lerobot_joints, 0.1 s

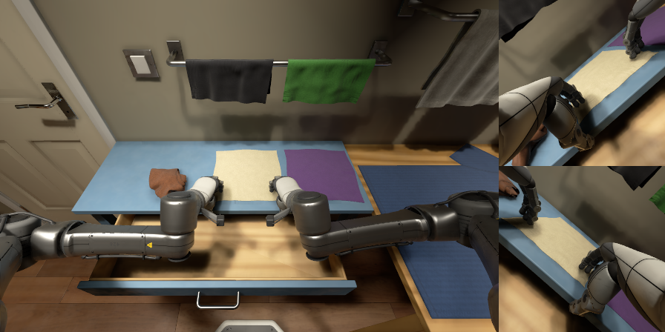R joints 46 48 -87 131 -3 -81 94, 516 -92 833, 21 4 -98, 96 17 21, 69, tips 12 8 134, 25 94 136, 7 94 136, -12 94 132. L joints 38 49 -78 131 -3 -80 85, 515 112 833, 20 -3 -98, -96 17 -20, 70, tips 12 -8 134, 25 -93 136, 7 -94 135, -11 -94 131. Torso joints 714. Base. Head 0 47. Camera 134 0 1413, 68 0 -73, 0 -100 0
{"right_j1.pos": 46.4, "right_j2.pos": 48.2, "right_j3.pos": -87.1, "right_j4.pos": 130.7, "right_j5.pos": -3.1, "right_j6.pos": -80.7, "right_j7.pos": 93.8, "right_grip.pos": 67, "right_thumb_x.pos": 11.6, "right_thumb_y.pos": 8.3, "right_thumb_z.pos": 134.3, "right_index_x.pos": 25.1, "right_index_y.pos": 93.7, "right_index_z.pos": 135.8, "right_middle_x.pos": 6.5, "right_middle_y.pos": 93.5, "right_middle_z.pos": 135.5, "right_ring_x.pos": -11.8, "right_ring_y.pos": 94.2, "right_ring_z.pos": 131.6, "left_j1.pos": 38.1, "left_j2.pos": 48.8, "left_j3.pos": -78.0, "left_j4.pos": 131.5, "left_j5.pos": -3.4, "left_j6.pos": -80.0, "left_j7.pos": 85.5, "left_grip.pos": 67, "left_thumb_x.pos": 11.5, "left_thumb_y.pos": -7.6, "left_thumb_z.pos": 134.0, "left_index_x.pos": 25.0, "left_index_y.pos": -93.5, "left_index_z.pos": 135.6, "left_middle_x.pos": 6.6, "left_middle_y.pos": -93.8, "left_middle_z.pos": 135.4, "left_ring_x.pos": -11.3, "left_ring_y.pos": -94.1, "left_ring_z.pos": 131.4, "t1.pos": 714.4, "forward.pos": 0.0, "left.pos": 0.0, "turn_left.pos": 0.0, "pan.pos": 0.0, "tilt.pos": 47.0}

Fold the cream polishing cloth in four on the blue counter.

{"right_j1.pos": 46.3, "right_j2.pos": 48.1, "right_j3.pos": -88.0, "right_j4.pos": 129.8, "right_j5.pos": -4.0, "right_j6.pos": -80.0, "right_j7.pos": 94.5, "right_grip.pos": 67, "right_thumb_x.pos": 11.4, "right_thumb_y.pos": 8.2, "right_thumb_z.pos": 134.3, "right_index_x.pos": 25.0, "right_index_y.pos": 93.3, "right_index_z.pos": 135.8, "right_middle_x.pos": 6.5, "right_middle_y.pos": 93.7, "right_middle_z.pos": 135.5, "right_ring_x.pos": -11.7, "right_ring_y.pos": 93.9, "right_ring_z.pos": 131.6, "left_j1.pos": 37.7, "left_j2.pos": 48.8, "left_j3.pos": -78.6, "left_j4.pos": 130.6, "left_j5.pos": -4.2, "left_j6.pos": -79.1, "left_j7.pos": 85.9, "left_grip.pos": 67, "left_thumb_x.pos": 11.3, "left_thumb_y.pos": -8.3, "left_thumb_z.pos": 134.0, "left_index_x.pos": 25.0, "left_index_y.pos": -93.7, "left_index_z.pos": 135.6, "left_middle_x.pos": 6.5, "left_middle_y.pos": -94.0, "left_middle_z.pos": 135.5, "left_ring_x.pos": -11.3, "left_ring_y.pos": -94.3, "left_ring_z.pos": 131.4, "t1.pos": 714.7, "forward.pos": 0.0, "left.pos": 0.1, "turn_left.pos": 0.0, "pan.pos": -0.2, "tilt.pos": 47.1}
